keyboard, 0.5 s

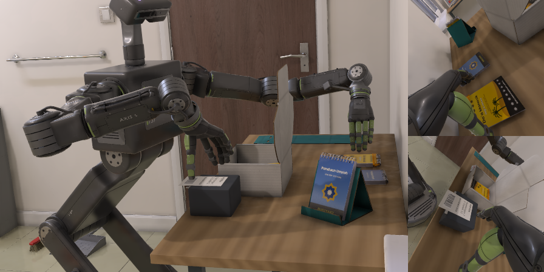R -26 396 1333, 9 99 -5, 48 0 88, 96, tips 15 -18 120, 21 107 123, 4 112 123, -12 113 119, -28 110 98. L 441 474 1750, 0 100 1, 26 -1 97, 96, tips 15 18 120, 21 -111 121, 4 -112 122, -13 -112 118, -28 -110 98. Base. Camera 539, -2 23 97, 100 7 0

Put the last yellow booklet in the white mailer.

L> a8 f43 w6
